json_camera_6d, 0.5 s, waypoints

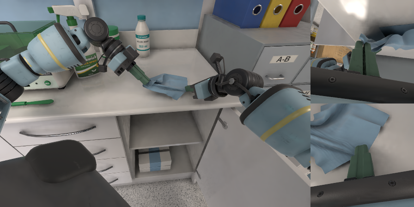R 131 -59 554, -46 -4 89, 84 -36 42, 0. L -36 -83 506, 69 66 29, 29 -63 72, 2. Head 39 41. Camera 1206, 0 -75 -66
{"right": {"position": [0.131, -0.059, 0.554], "rotation": [-0.302, -0.932, -0.198, 0.835, -0.359, 0.417], "gripper": 0.000}, "left": {"position": [-0.036, -0.083, 0.506], "rotation": [-0.658, 0.417, 0.628, 0.291, -0.628, 0.722], "gripper": 0.002}, "head": [0.680, 0.719]}

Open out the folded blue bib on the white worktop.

{"right": {"position": [0.132, -0.055, 0.558], "rotation": [-0.266, -0.950, -0.163, 0.882, -0.308, 0.356], "gripper": 0.000}, "left": {"position": [-0.045, -0.090, 0.535], "rotation": [-0.649, 0.478, 0.591, 0.207, -0.637, 0.742], "gripper": 0.001}, "head": [0.678, 0.719]}
